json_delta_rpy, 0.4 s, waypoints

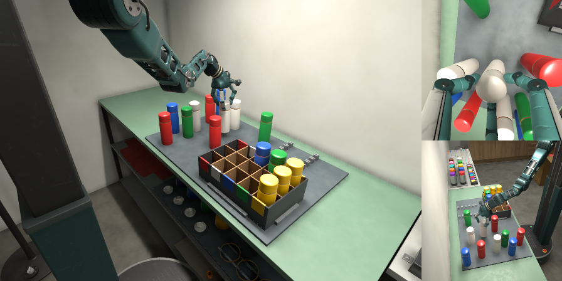R 622 263 189, 17 -4 -98, -95 25 -18, 48, tips 0 -32 152, 29 17 152, -27 16 152. Base. Camera -94 -522 632, 54 66 -52, 78 -63 0

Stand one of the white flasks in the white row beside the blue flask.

{"arm": {"position": {"x": -56.6, "y": -132.9, "z": 69.9}, "rotation": {"roll": 0.0, "pitch": 0.1, "yaw": 0.0}, "grip": 0.22, "thumb": {"thumb_x": 0.0, "thumb_y": 14.1, "thumb_z": -4.4}, "index": {"index_x": -17.8, "index_y": -10.3, "index_z": -6.6}, "middle": {"middle_x": 18.0, "middle_y": -10.4, "middle_z": -7.5}}, "base": {"forward": -0.1, "left": 0.0, "turn_left": 0.0}}
